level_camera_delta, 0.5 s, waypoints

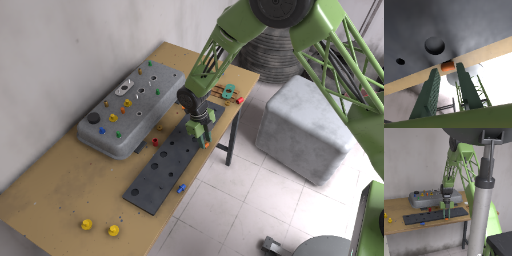R 56 915 667, 20 97 -17, 63 0 78, 30. Camera 933, 0 77 63, 100 0 0

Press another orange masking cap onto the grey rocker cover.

R503515498500500499500
